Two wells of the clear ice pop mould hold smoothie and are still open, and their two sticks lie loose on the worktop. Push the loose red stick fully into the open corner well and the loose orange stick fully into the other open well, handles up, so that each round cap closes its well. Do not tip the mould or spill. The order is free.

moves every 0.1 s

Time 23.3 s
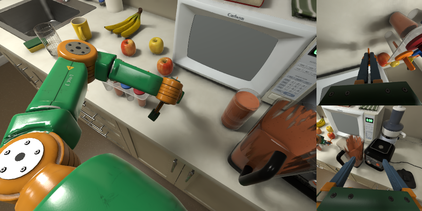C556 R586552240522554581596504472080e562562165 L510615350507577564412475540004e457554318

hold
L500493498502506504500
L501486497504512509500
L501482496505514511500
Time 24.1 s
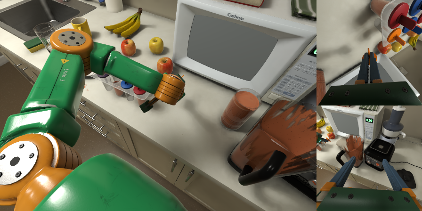C556 R586552240522554581596504472080e562562165 L511604348509572569435452559003e457548318

L496481500506514512500
L495481500506513512500
L494481500506513512500
L492482500506513513500e495485497
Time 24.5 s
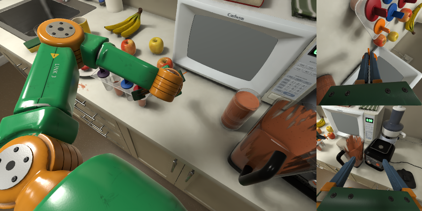C556 R586552240522554581596504472080e562562165 L509595348511568573458437565003e455543318

L491482500507513513500e492487497
L490482501507512513500e490491497
L490483501506512513500e490490496
L490484504506512513500e489491495
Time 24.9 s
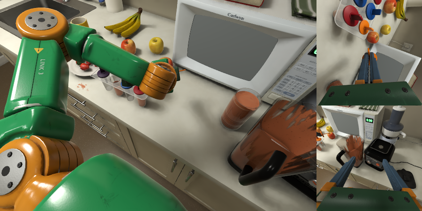C556 R586552240522554581596504472080e562562165 L505588348512563577484425564003e451538316

L491484506506512513500
L491484509507511513500
L491484511507511513500
L490485513507511514500
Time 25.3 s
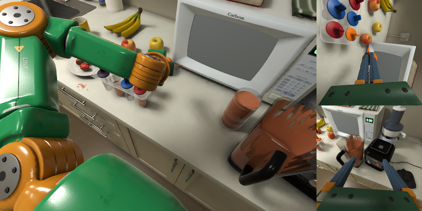C556 R586552240522554581596504472080e562562165 L502581352513559580510419558003e445536314

L489486513507511514500
L487487514507511514500
L486488514507511514500
L483489514508510514500
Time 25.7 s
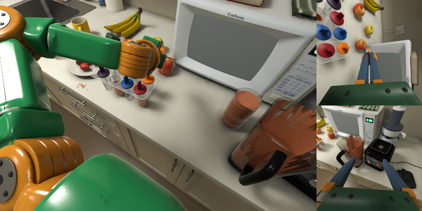C556 R586552240522554581596504472080e562562165 L497575358515555582536419547003e438536311

L481490513508510514500
L479492512508510515500
L477493512508510515500
L475495511508509515500
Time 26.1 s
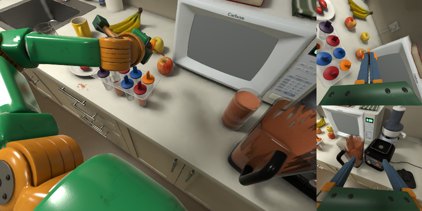C556 R586552240522554581596504472080e562562165 L489572363516549586558425532003e428541305

L474497510508509515500
L474498508507509516500
L473500506507508516500
L473503504508508516500
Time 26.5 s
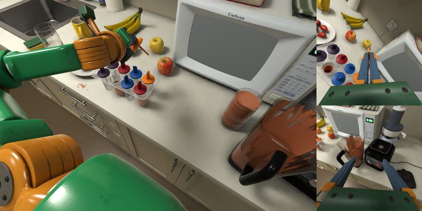C556 R586552240522554581596504472080e562562165 L479571367517545588575436518003e420550297

L474505502508508516500
L476505499508507516500
L477506497508507516500
L479508495507507516500
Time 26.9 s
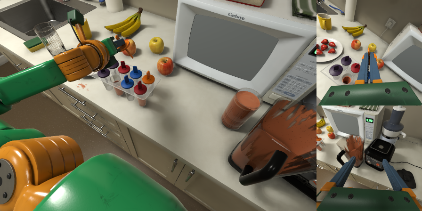C556 R586552240522554581596504472080e562562165 L468574367518538591590457500003e414558286

L482509494507507516500
L485509492507507516500
L488510491507507516500
L491510491507507516500
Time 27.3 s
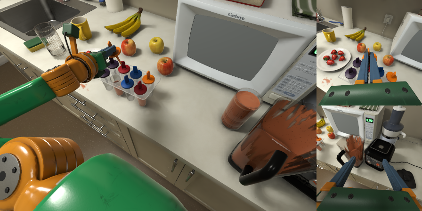C556 R586552240522554581596504472080e562562165 L461577365519533592597477488003e411561275

L493511490507506516500
L496515488505505512500e500507482
L498517488503503509500
L500512492
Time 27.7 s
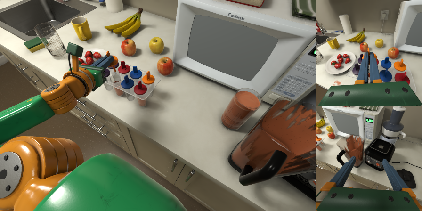C556 R586552240522554581596504472080e562562166 L459584360520529594598500479003e411564267

hold
hold
L500501500500501500500
hold
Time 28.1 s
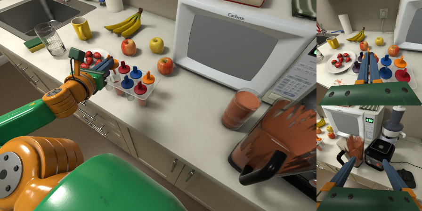C556 R586552240522554581596504472080e562562165 L459585359520529594598501479003e411564267

L500500500500500500500
hold
hold
hold
